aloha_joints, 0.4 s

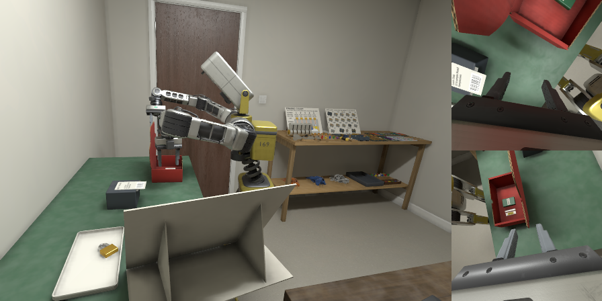R joints 109 48 -101 64 133 -94 -80, 515 -263 234, -9 54 -84, 99 16 0, 40. L joints 109 37 -101 117 104 -84 10, 367 110 137, 0 -1 -100, -92 -39 0, 66. Torso joints 401. Base. Camera 157 1174 517, -4 -96 -28, -100 3 6
[1.903, 0.653, -1.763, 2.045, 1.810, -1.458, 0.180, 0.60, 1.904, 0.837, -1.754, 1.109, 2.313, -1.645, -1.394, 0.36, 0.401, 0.000, 0.000, 0.000]

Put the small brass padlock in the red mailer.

[1.896, 0.908, -1.805, 1.921, 1.767, -1.531, -0.053, 0.60, 1.904, 0.837, -1.755, 1.111, 2.312, -1.644, -1.394, 0.36, 0.401, 0.000, 0.000, 0.000]
